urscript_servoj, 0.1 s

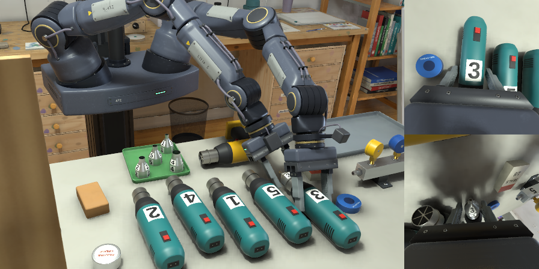R joints -43 85 -35 56 23 16 34, 683 142 30, 59 22 -77, 12 93 35, 45. L joints 9 82 35 35 -56 44 -168, 786 129 29, 48 -19 -86, -13 -98 14, 66. Torso joints 528. Camera 1245 -460 574, -74 47 -48, 52 85 4
servoj([-0.7459, 1.4900, -0.6047, 0.9775, 0.3954, 0.2719, 0.5923]) # right
rq_move(152) # right
servoj([0.1516, 1.4316, 0.6117, 0.6159, -0.9761, 0.7627, -2.9326]) # left
rq_move(103) # left
set_torso([0.528])

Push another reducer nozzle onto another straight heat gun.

servoj([-0.7699, 1.4202, -0.5879, 1.0694, 0.3909, 0.2536, 0.5736]) # right
servoj([0.1526, 1.4000, 0.6154, 0.6307, -0.9694, 0.7784, -2.9329]) # left
